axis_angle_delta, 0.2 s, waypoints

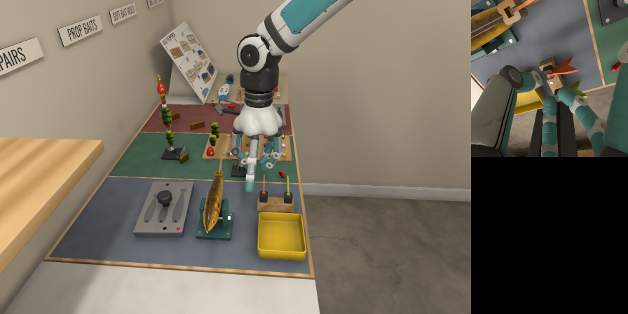R 606 4 123, -2 7 -100, -81 -59 -2, 22, tips 0 -19 147, 113 -36 129, 11 15 147, -11 15 147, -113 -36 129. Base. Camera 368 517 529, 41 -72 -56, -88 -48 -3

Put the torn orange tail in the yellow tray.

position: 5.0 1.6 0.5; rotation: 0.15 0.19 -0.97 7.7; thumb: 0.0 0.0 0.0; index: 0.0 0.0 0.0; middle: 0.0 0.0 0.0; ring: 0.0 0.0 0.0; little: 0.0 0.0 0.0
base: 0.0 0.0 0.0
